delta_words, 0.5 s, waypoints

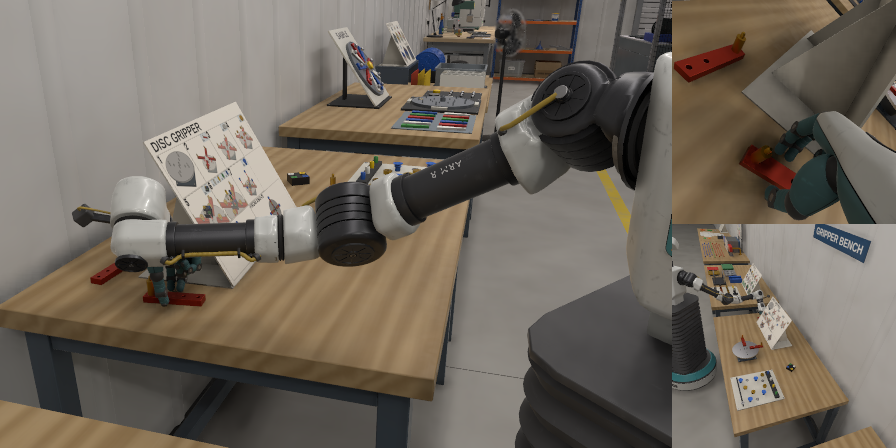R -286 488 924, 1 100 0, 12 0 99, 37, tips 15 21 124, 24 73 126, 6 72 125, -10 40 66, -21 39 60. Base. Camera 1327, 0 36 93, 100 -1 0

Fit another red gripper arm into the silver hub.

R down 5 tipleft 1 close 3t500503500i500496500m500497500r500500500l500500499 B500500500
